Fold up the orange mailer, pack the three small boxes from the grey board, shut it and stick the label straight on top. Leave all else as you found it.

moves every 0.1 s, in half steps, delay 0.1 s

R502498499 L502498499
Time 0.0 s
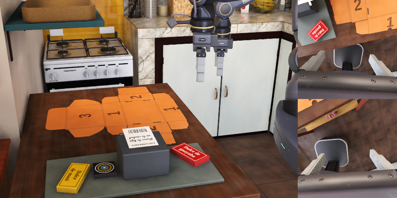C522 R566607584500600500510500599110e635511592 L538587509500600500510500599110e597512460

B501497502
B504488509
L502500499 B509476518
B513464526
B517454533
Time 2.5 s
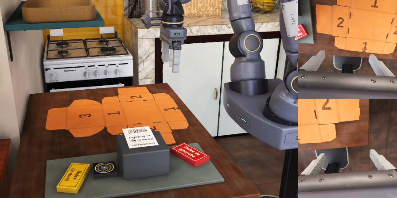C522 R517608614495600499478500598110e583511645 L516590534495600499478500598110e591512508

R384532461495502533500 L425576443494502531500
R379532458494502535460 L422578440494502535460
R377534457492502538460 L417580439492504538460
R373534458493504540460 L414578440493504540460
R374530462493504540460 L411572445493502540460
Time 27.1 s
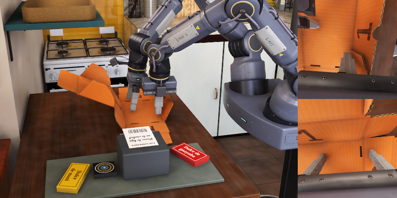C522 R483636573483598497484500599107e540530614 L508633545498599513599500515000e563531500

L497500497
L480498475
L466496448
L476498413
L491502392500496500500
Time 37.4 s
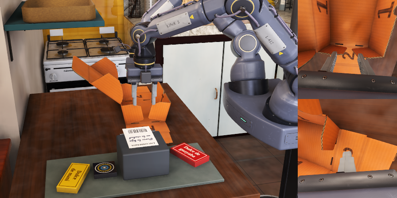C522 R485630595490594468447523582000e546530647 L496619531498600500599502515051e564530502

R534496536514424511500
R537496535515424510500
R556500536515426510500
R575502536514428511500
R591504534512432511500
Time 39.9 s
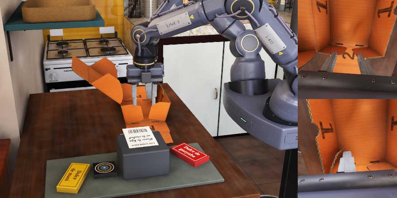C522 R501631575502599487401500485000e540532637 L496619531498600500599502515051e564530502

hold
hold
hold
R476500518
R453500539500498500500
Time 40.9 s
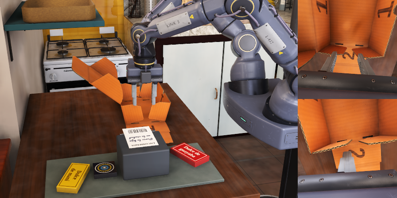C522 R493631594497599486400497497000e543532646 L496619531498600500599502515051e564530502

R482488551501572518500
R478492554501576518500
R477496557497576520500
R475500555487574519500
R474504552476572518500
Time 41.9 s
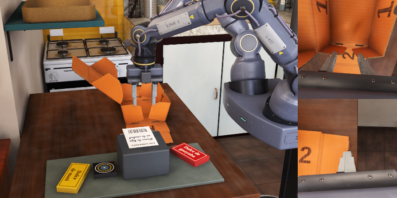C522 R479632623454589491473496596000e555522644 L496619531498600500599502515051e564530502

R497524503495514504500
R502516491
R503504489
R504502486
R504500484
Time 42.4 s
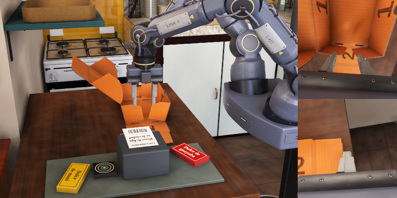C522 R477636624451587493485500599000e552522639 L496619531498600500599502515051e564530502

R504494484
R503488489498498501500
R502480487489498499500
R504474484478498496500
R503470482469498494500
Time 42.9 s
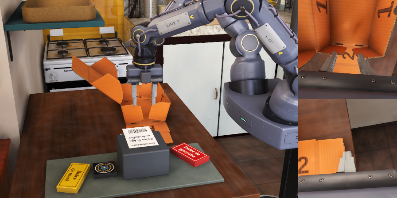C522 R478633623451587489485504599000e554522641 L496619531498600500599502515051e564530502

R504468478461498495500
R504466472457498494500
R504468465455498495500
R507472460457498494500
R508476458457498494500
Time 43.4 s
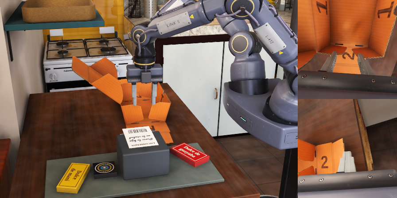C522 R478626619456581461487538592000e561530665 L496619531498600500599502515051e564530502

R509480452457498494500
R508488450463498496500
R509502452479498498500
R507518460
R504520470506498500500
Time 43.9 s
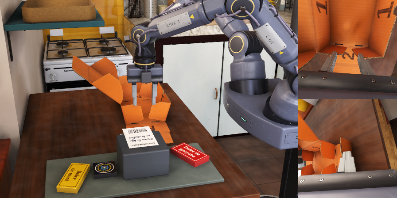C522 R480622609459568440488562578000e563541677 L496619531498600500599502515051e563530502

R503508482511498501514
R504492486511498501500
R504478486507500502536
R504474484500500500500
R504482486494500500540
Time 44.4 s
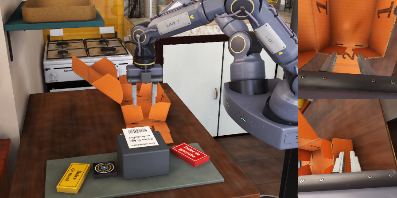C522 R480622605458572444487556582020e560537672 L496619531498600500599502515051e564530502

R504494484485500498530
R503504482476500497500
R503516482469500494500
R503522482467500495500
R502516487476500497500
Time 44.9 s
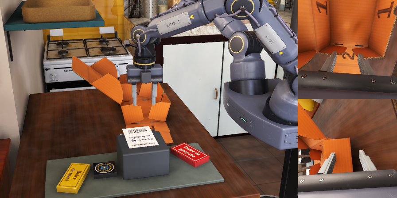C522 R481623601461561431490571569057e560545679 L496619531498600500599502515051e564530502

hold
R501500498
hold
R503500495
R504500484
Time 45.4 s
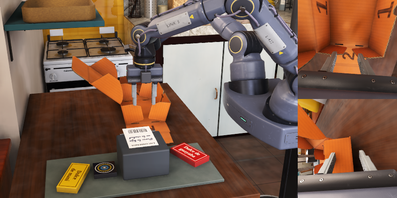C522 R481624601461556427490577564057e559554684 L496619531498600500599502515051e564530502

R506498469
R507488458507498502500
R507474454514498504503
R508472456518500503500
R508476456517500501507
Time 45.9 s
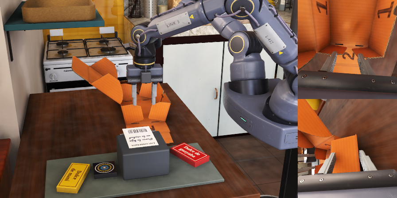C522 R482621592461560430489572568058e556548679 L496619531498600500599502515051e564530502

R508484456520500503500
R508492456522500504505 L508522498501500496489
R508496456522500504500 L508522500
R508500458524500503500 L506520500499498496478
R507504469528500504500 L506518500
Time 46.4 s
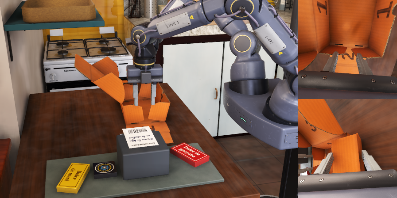C522 R484618581459571442487558580070e554531660 L497620531499600500599501515037e563530502

R505504482533500505494 L504512501
R503504489535500504500e514456398 L504512499
R502506493537500506488e516464397
R501510496537500506500 L504510499
R501510498540500507489 L504508499
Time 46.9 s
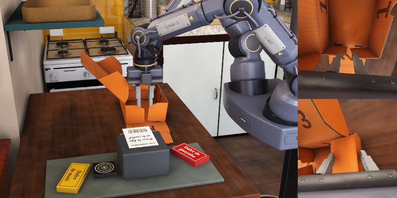C522 R485620577455583466485531594058e557518633 L497620531499600500599501516028e563531502

R502512499542500507500
R502512499540500507485
R500516506529500506500
R499518504513498502490
R501524510502500499490
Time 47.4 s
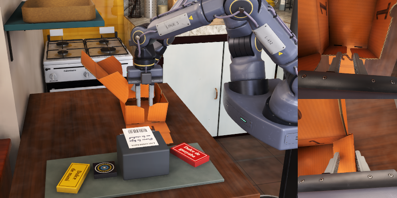C522 R484623579450586492484500599032e562515607 L497620532499600500599501516029e563531503

R501528510499500498490
R501532512499500498489
R501540512501500498490
R503540510
R502534508501500498493
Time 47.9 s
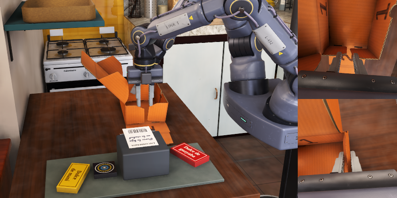C522 R484628581450586492484500599015e559516605 L497620532499600500599501516029e563531503

R502526508
R502524508
hold
hold
hold
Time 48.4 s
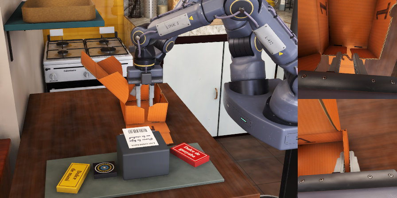C522 R484630582450586491484501599009e558517604 L497620531499600500599501516029e563531502

hold
R504518505503500497496
R504518505501500498509
hold
hold
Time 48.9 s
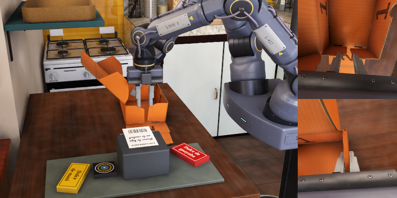C522 R484630582450586491483500599008e558517603 L497620531499600500599501516029e563531502

hold
R502514506501502498500
hold
hold
R503510503
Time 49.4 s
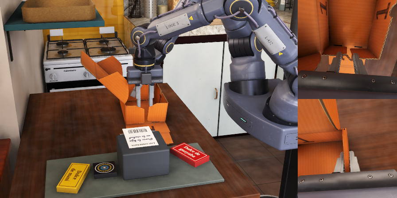C522 R484631582450586492484500599009e558518603 L497620531499600500599501516029e563531502

R504512499
R504520499
R504526499
R504532499
R504534499 L504504499
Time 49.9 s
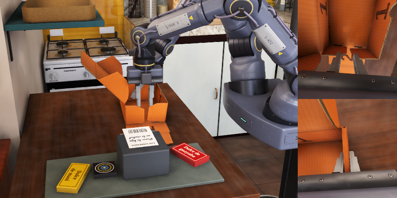C522 R484633582450586492484500599010e557519601 L497620532499600500599501516029e563531502

R504540499 L504480493
R504544499 L506456486502494499471
R502544499 L505456480507472508500
R502538499 L504474478513446517500
R500520500 L504490470517430522500
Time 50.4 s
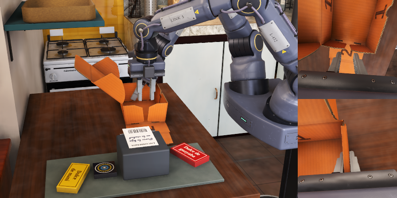C522 R484634582452588492484500599010e555520602 L498613528495600502596504529029e567528501

R501502502 L504496465517428522500
R496496516 L503502460517426522500
R494496531 L502508458517426522500
R493500542 L501518448517424522500
R495504539 L498526438515426523500
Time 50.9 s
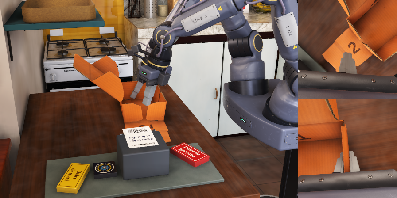C522 R483633586452587492484500599009e556519605 L498614518471596507555510583000e580520497

R497514526 L497532428516426525500
R500522513 L497534428517428522500
L499536434516434520500
R502520508 L500542450511448516500
L501556466505468509500
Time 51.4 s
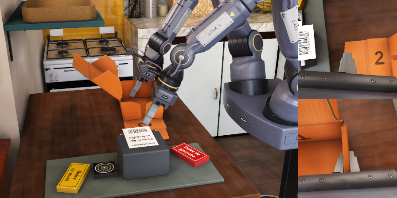C522 R482634589452587492485500599009e554519608 L497623500452588496493501600000e582517500

L501560483501488504500
L502540493
hold
hold
hold
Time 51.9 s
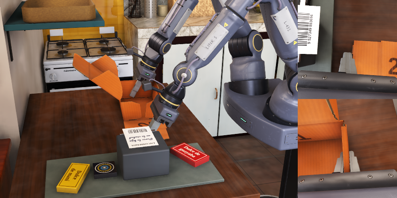C522 R482634589452587492484500599009e554519608 L498633496451587492484500599000e575521504

hold
hold
L501496504
hold
hold
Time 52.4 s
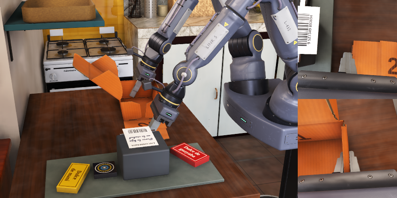C522 R482634589452587492484500599009e554519608 L498633496450587492484500599000e575521504

hold
R504512505
R504504505
R505496503499502504500 L501498502
R504490501499502504497
R501490498
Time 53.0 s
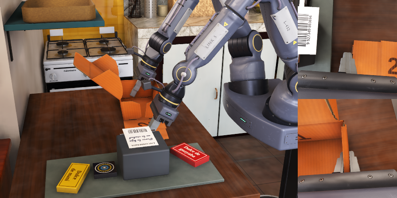C522 R483633590452587493486500599009e555518608 L497633497451587492484500599000e575521505

hold
hold
R502500499
R502508499
R502518501
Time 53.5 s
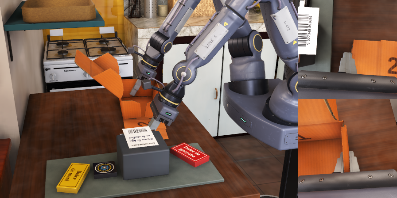C522 R483633590451587493486500599009e556518607 L497633497451587492484500599000e575520505

R502524501
R502534501
R503542503
R505548503
hold
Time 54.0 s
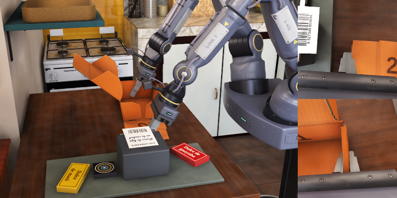C522 R482634589451587493485500599009e554519607 L498633497450587492484500599000e575521505

R505548503
hold
hold
hold
hold
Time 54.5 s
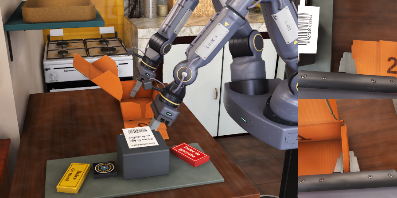C522 R482634589451587493485500599009e554519607 L498633497450586492484500599000e575521505

R505540503
R505534503
R505526503
R505520503
R505518503
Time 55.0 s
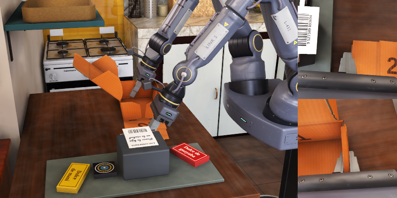C522 R482634589451587493485500599009e554519607 L497633496451587492484500599000e575521504

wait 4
L502500499
hold
L502500501
L502500501
hold
R501500502500500500500
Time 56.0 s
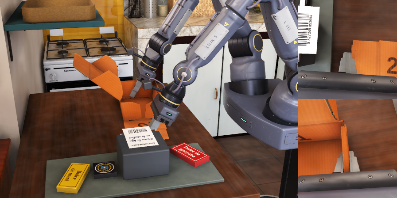C522 R482634589451587493485500599009e555519606 L498633496451587492484500599000e575521505

hold
R500500500
hold
hold
hold
R502500499501500502503
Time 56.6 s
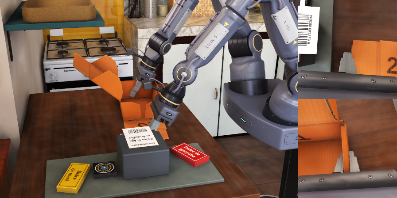C522 R482634589452587493485500599009e555519607 L498633496451587492484500599000e575521504

hold
R502502501
R502514501
R503528503
R505536503
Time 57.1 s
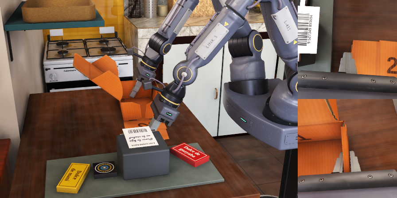C522 R482634589451587493485500599012e555519606 L498633496451587492484500599000e575520505

R503538503
hold
R501536504
hold
hold
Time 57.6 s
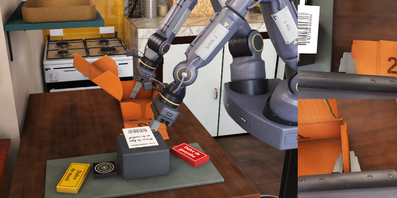C522 R483635589454589493485501599012e553519609 L498633496451587492484500599000e575521505

hold
hold
L498498501
hold
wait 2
R497538503498502515500
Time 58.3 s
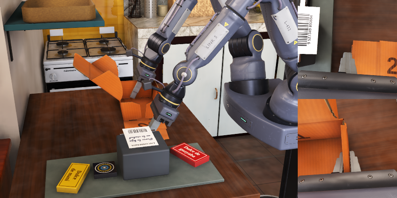C522 R483635589454589493485501599012e553520609 L497633496450587492484500599000e575521504

R493540504498502521500
hold
hold
L499500502
hold
hold
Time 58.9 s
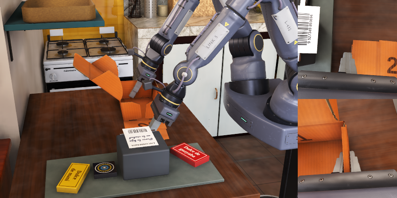C522 R482634589449586491485501599012e554519605 L498633496450587492484500599000e575521504

hold
hold
hold
L496500501
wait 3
R500548506502502508495
hold
hold
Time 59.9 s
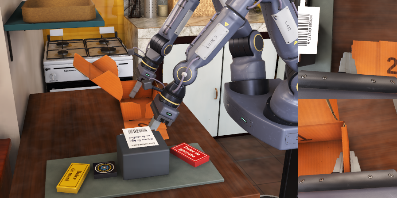C522 R482634589449586491485501599011e554519605 L498633496450586492484500599000e575521504

hold
hold
R502548506500502508497
hold
hold
hold
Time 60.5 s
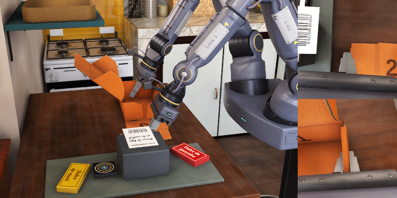C522 R482634588449585490483501599009e554519606 L498633497450586492484500599000e575521504

R501548510
hold
hold
hold
L498502501
L498504501
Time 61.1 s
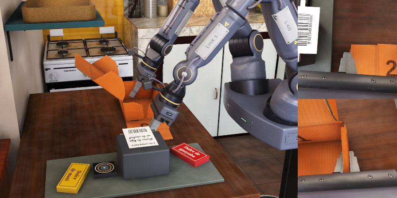C522 R482634588449585490482501598009e554519606 L498633496450586492484500599000e575521504

hold
hold
hold
R498502501500500500500
hold
R493502498496500507504
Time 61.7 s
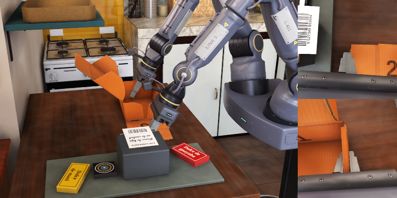C522 R483634589452587491482500598009e554519609 L497634496451587492484500599000e575521504

hold
hold
hold
R502498501500500500500
hold
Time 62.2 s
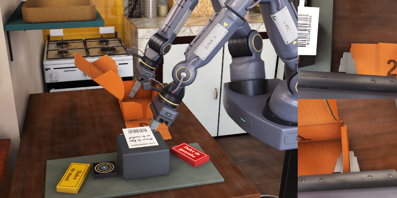C522 R482634588450586490482501598009e554519607 L497633496451587492484500599000e575521504

R500498500
hold
R500498500498500501510
hold
hold
